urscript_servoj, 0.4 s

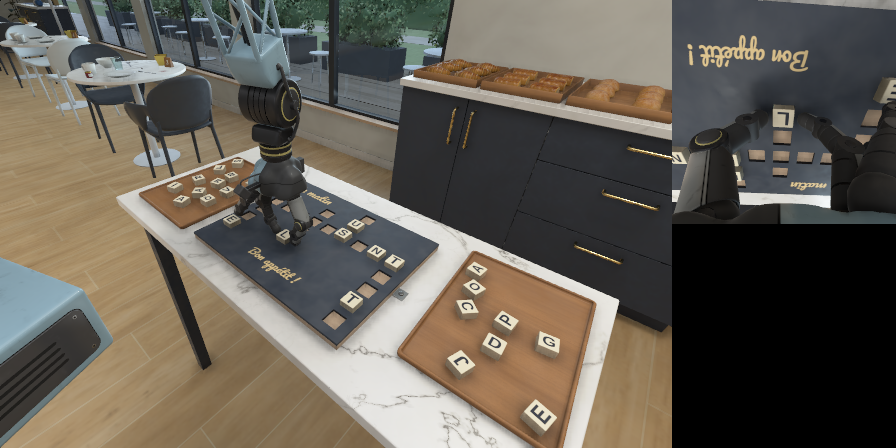R joints 11 36 1 125 -4 18 -76, 572 -90 42, 0 -1 -100, 35 94 -1, 39, tips 0 -34 175, 30 124 158, 0 29 178, -30 123 158. Torso joints 546. Camera 58 -404 485, 76 29 -58, 36 -93 1
servoj([0.1896, 0.6362, 0.0235, 2.1827, -0.0677, 0.3196, -1.3222])
rq_move(189)
set_thumb([0.000, -0.034, 0.175])
set_index([0.030, 0.124, 0.158])
set_middle([0.000, 0.029, 0.178])
set_ring([-0.030, 0.123, 0.158])
set_torso([0.546])

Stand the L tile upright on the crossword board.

servoj([0.1904, 0.6245, 0.0246, 2.1840, -0.0681, 0.3300, -1.3217])
rq_move(190)
set_thumb([0.000, -0.032, 0.176])
set_middle([0.000, 0.030, 0.178])
set_ring([-0.030, 0.125, 0.157])
